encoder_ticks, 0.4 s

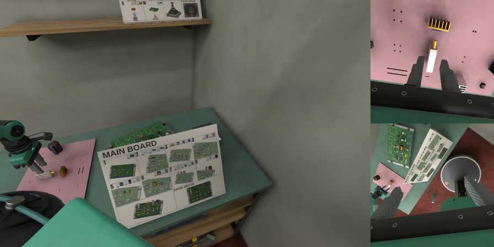R joints 146 5 -95 61 -38 103 -111, 459 75 1499, 8 18 -98, -4 -98 -19, 110. L joints 51 116 -92 97 104 -52 -71, 209 758 865, 0 0 -100, -73 -68 0, 28. Torso joints 643. Base. Camera 128 42 1443, 68 35 -65, 45 -89 0
3709,2101,972,2742,1613,3222,781,110,2633,3366,1002,3154,3233,1457,1245,28,643,0,0,2048

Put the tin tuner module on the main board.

3709,2101,972,2743,1613,3222,781,110,2633,3357,972,3140,3238,1484,1229,28,643,0,0,2048
